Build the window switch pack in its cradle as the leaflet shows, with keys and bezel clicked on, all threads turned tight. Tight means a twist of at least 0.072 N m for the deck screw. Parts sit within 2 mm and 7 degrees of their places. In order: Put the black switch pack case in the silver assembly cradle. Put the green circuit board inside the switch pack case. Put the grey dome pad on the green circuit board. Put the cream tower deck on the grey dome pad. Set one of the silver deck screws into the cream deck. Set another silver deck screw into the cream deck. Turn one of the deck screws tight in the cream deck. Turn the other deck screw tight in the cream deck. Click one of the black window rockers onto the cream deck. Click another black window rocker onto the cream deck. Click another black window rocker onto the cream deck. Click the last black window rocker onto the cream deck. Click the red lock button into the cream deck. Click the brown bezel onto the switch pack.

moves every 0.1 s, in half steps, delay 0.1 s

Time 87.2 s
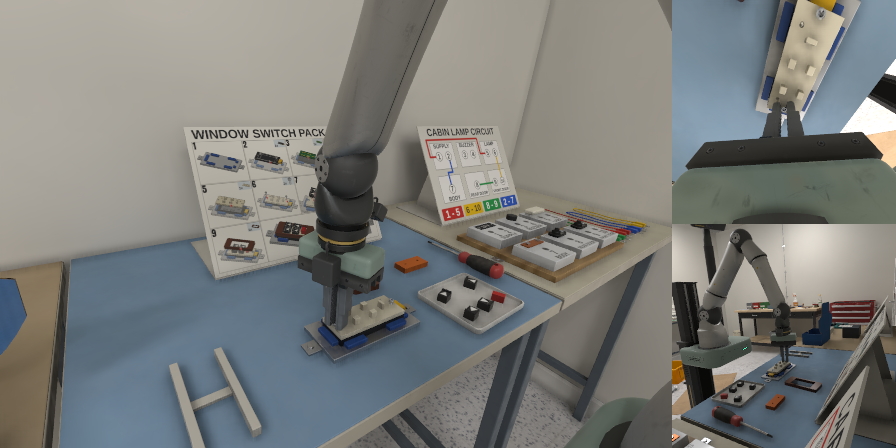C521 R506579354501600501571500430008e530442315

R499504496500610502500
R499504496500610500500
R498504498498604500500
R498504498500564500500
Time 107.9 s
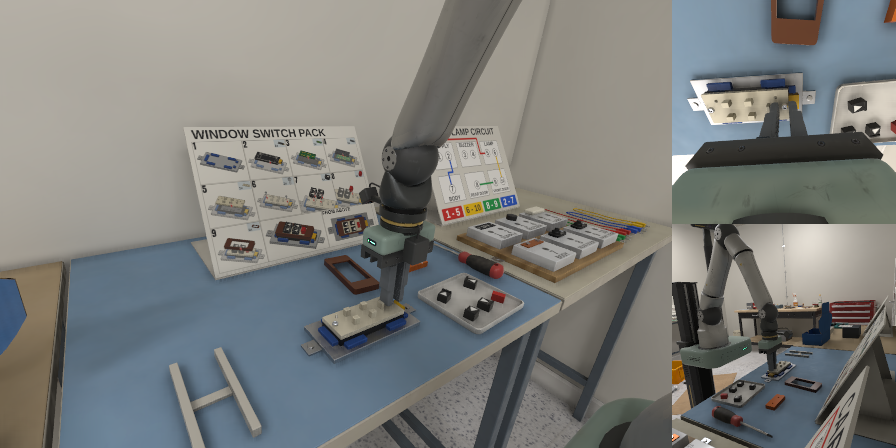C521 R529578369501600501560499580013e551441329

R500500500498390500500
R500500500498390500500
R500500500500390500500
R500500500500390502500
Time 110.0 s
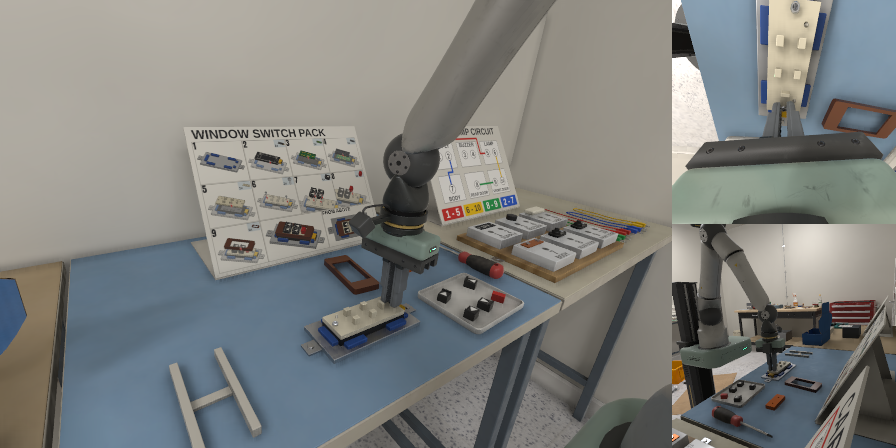C521 R529579370500600501455499590008e561443335

R500502498500612500500
R500502498498610500500
R500502498498610500500
R500502498498612500500
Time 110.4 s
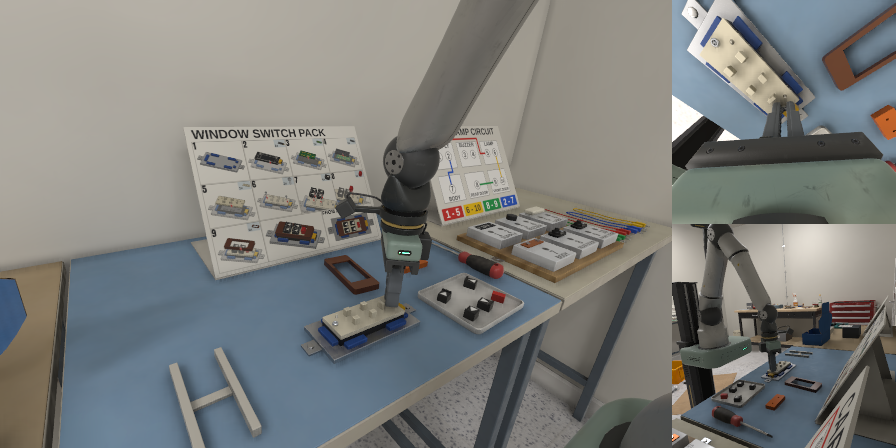C521 R529579370500600500537500593008e554442331

R500502498500612500500
R500502498500612500500
R500502498498612500500
R498502498498610500500
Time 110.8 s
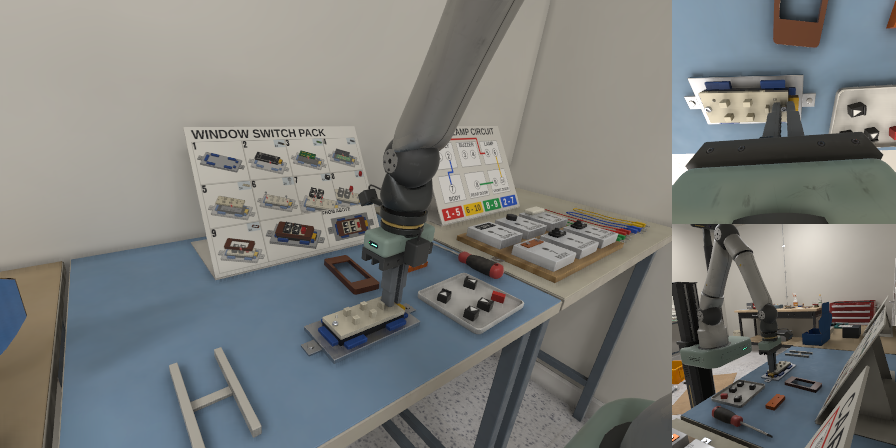C521 R529579370500600500594500534008e547442328

R498502498498612500500
R498502498500612500500
R498502498500610500500
R498502498500610500500
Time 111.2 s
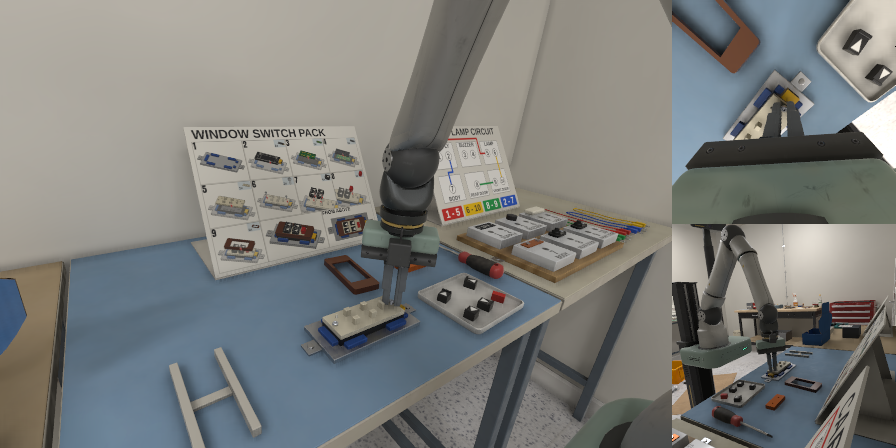C521 R529579370500600500588500452008e539442325

R498502498500612500500
R498502498500612500500
R498502498500610500500
R498502498500610500500
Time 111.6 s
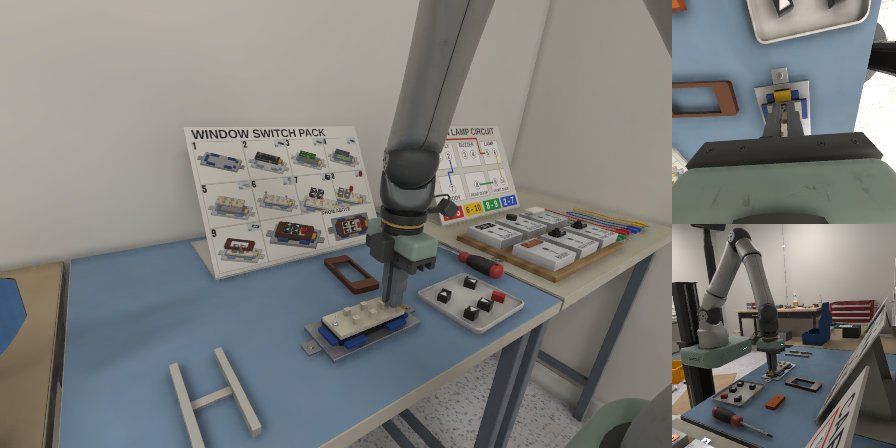C521 R529579370500600500522500403008e532444321

R498502498500612500500
R498502498500604500500
R498502500500564500500
R498502500500522500510
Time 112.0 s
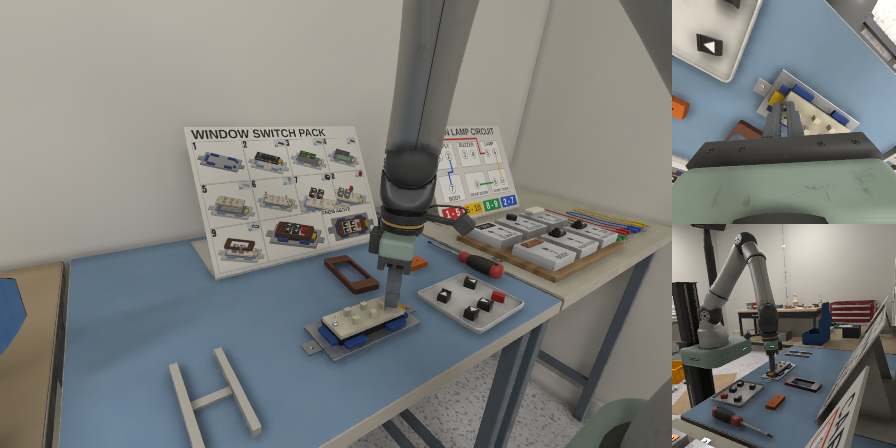C521 R529579370500600500455500411008e525446318

R498502500500502500506
hold
hold
hold
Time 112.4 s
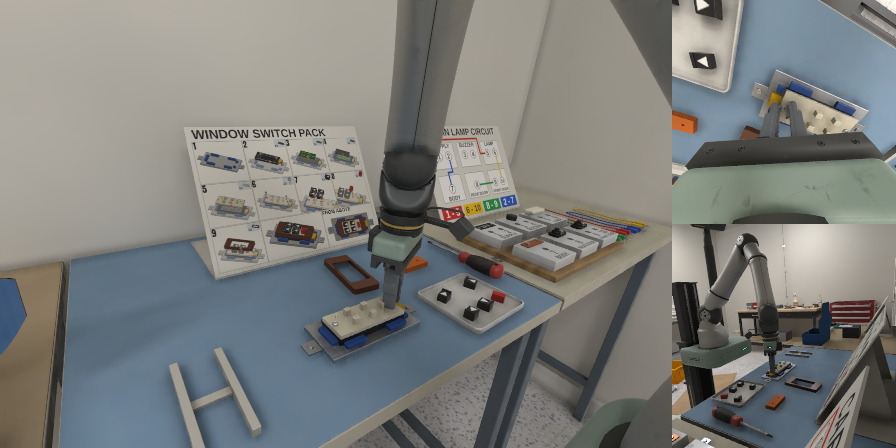C521 R529579370500600500454500411014e525447318

hold
R500496500500454502500
R500492498500408502500
R502494500500392500500
R500498500500390500500
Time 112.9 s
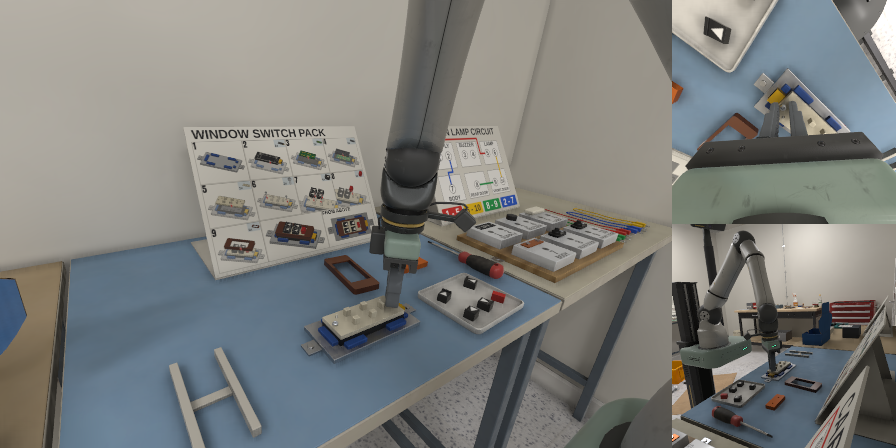C521 R529578369500600500518500402014e531444320

R498500500500390500500
R500500500500390500500
R500500500500390500500
R500498500500390500500
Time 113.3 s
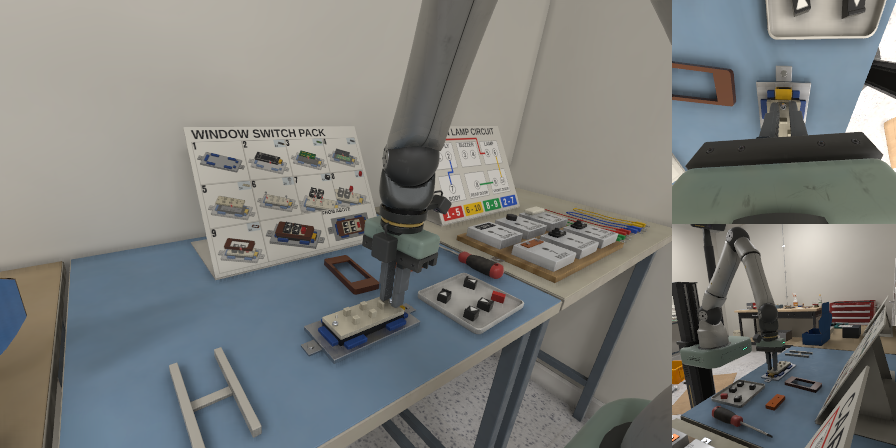C521 R529578369500600500585500448014e538442323

R500500500500390500500
R500500500500390500500
R500500500500390500500
R500500500500390500500
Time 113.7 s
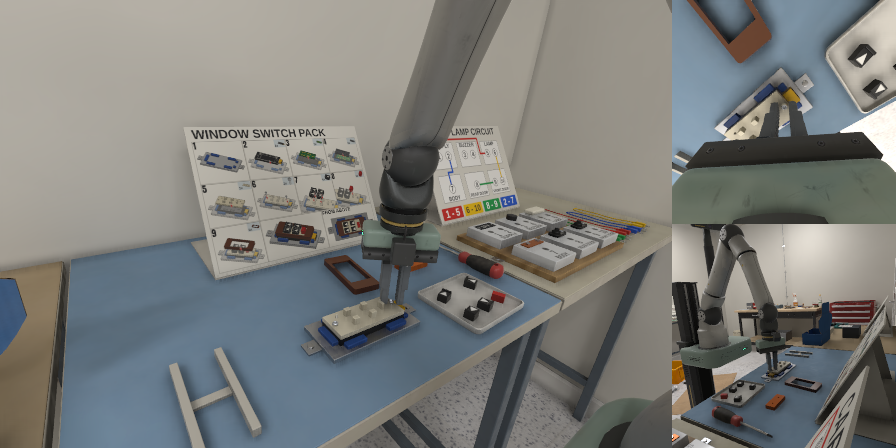C521 R529578369500600500596500530014e545441326

R500500500498390500500
R500500500500390500500
R500500500500390500500
R500500500500390500500
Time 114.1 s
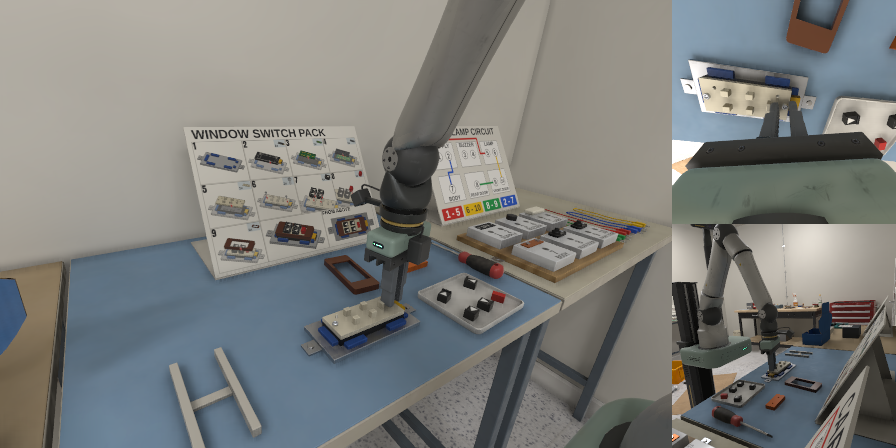C521 R529578369500600500550500586014e552441330

R500500502500392500500
R500500500500392500500
R500500500500390500500
R500500500500390500500
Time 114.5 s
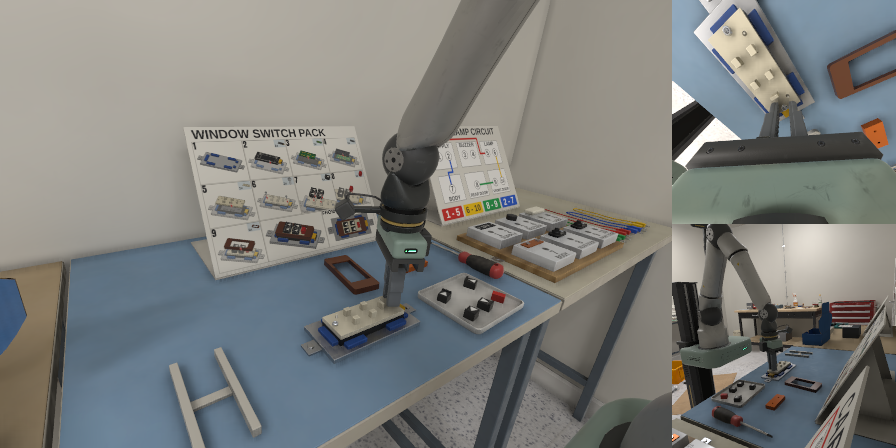C521 R529578370500600500469500595014e559442333

R500500500500390500500
R500502500500390500500
R500506500500390500500
R500508500500398500500
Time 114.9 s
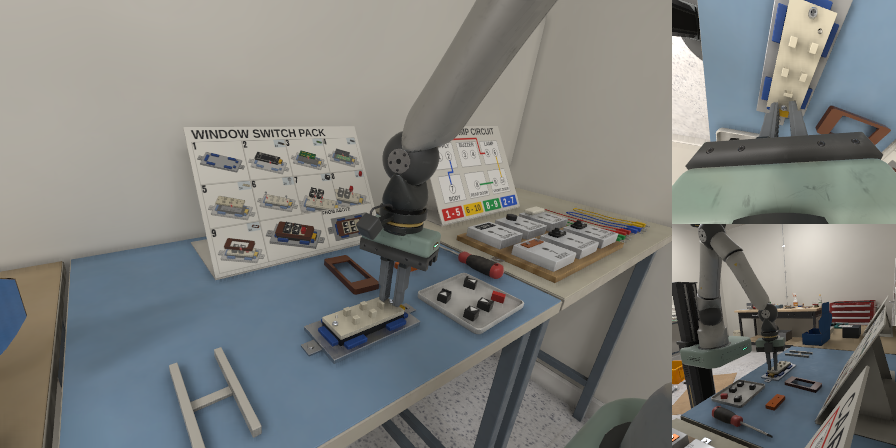C521 R529578370500600501408500540014e566444337

R500508498498438500500
R499508496498478500486
R499508494
hold
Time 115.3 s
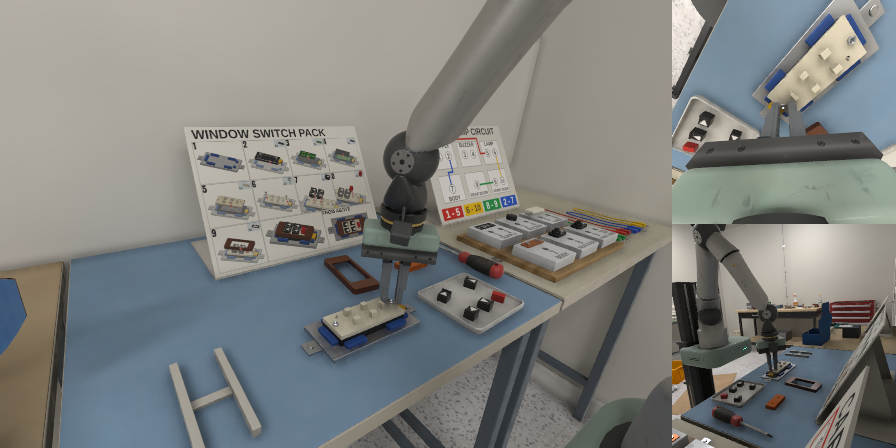C521 R529579370500600501401500513007e569445339

hold
R498504498500510500500
R498506498498548500500
R498506498498590500500
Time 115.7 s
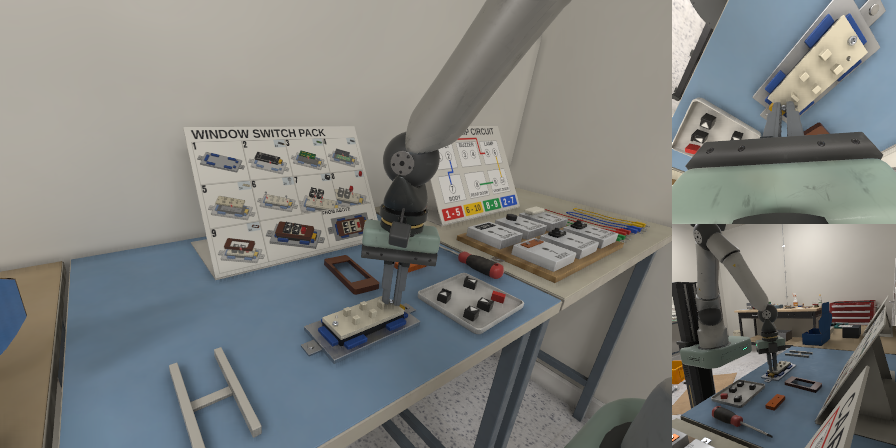C521 R529579370500600501404500527007e568445338

R498506498500610500500
R498506498500614500500
R498506498500614500500
R498506498500614500500
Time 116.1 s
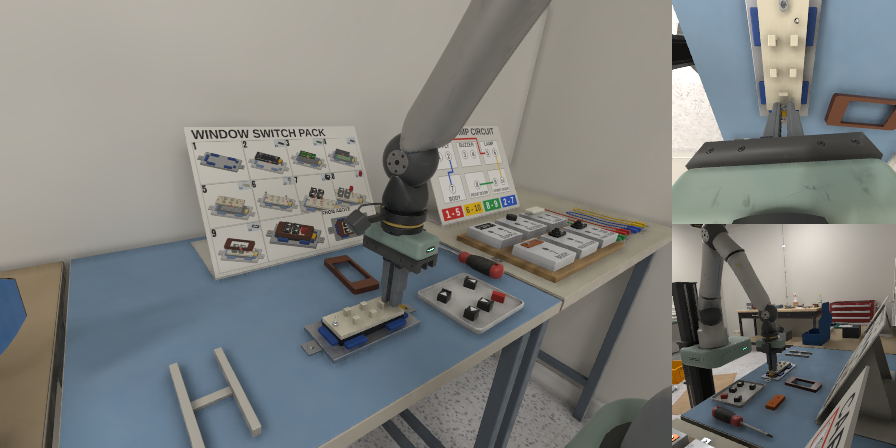C521 R529579370501600501464500593007e560443335

R498506498500614500500
R498506498500614502500
R498506498500614500500
R498506498500614500500
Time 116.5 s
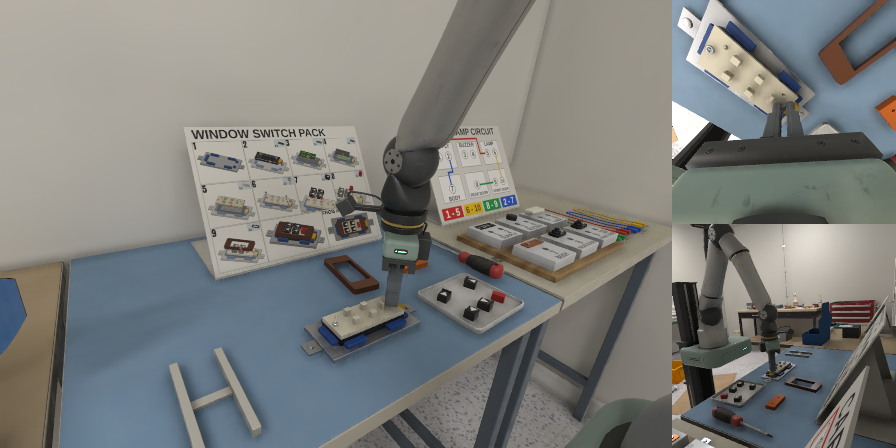C521 R529579370501600500546500589007e553442331

R498506498500614500500
R498506498500614500500
R498506498500614500500
R498506498500614500500
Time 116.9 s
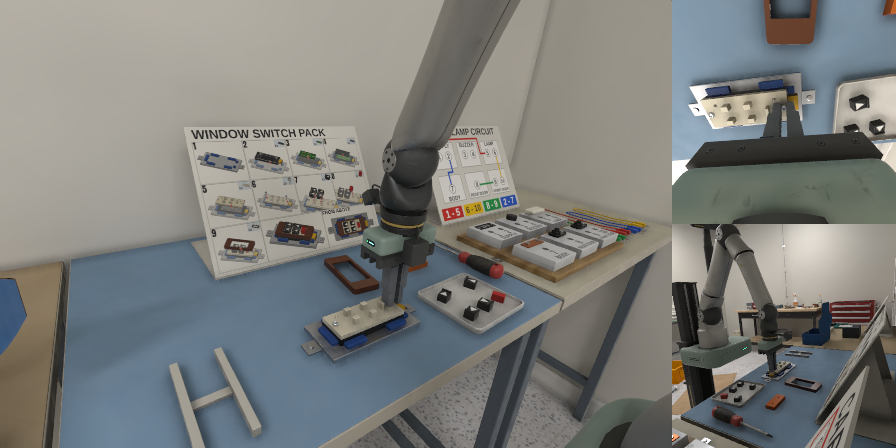C521 R529579370500600500597500524007e546442328

R498506498500614500500
R498506498500614500500
R498506498500614500500
R498506498500614500500
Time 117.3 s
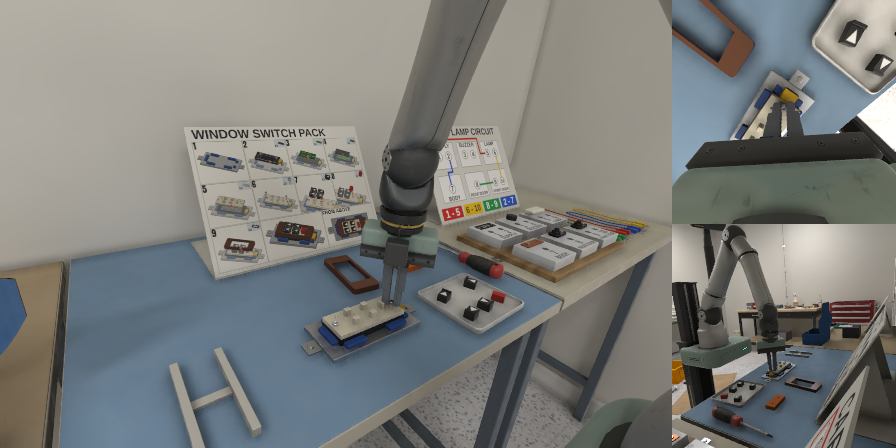C521 R529579370500600500588500453007e539442324

R500506498500614500500
R500506498500614500500
R500506498500614500500
R500506498500614500500
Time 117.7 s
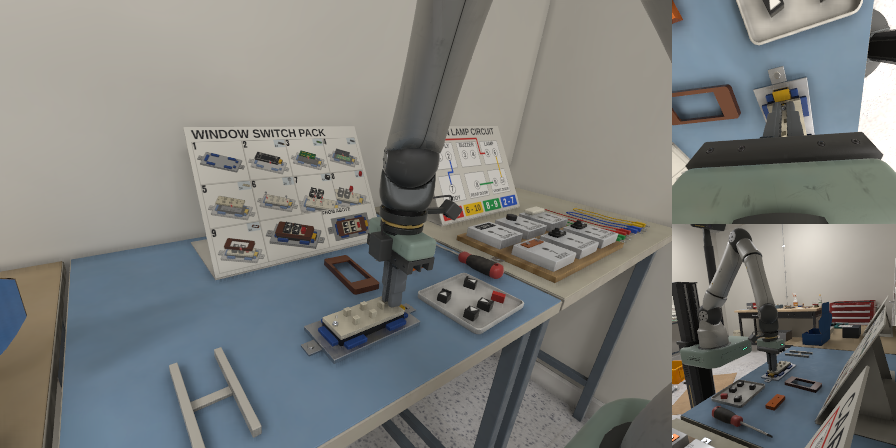C521 R529579370500600500513500401007e532444321

R500506498500614500500
R498506498500606500500
R498506498500568500500
R498506498500526500510
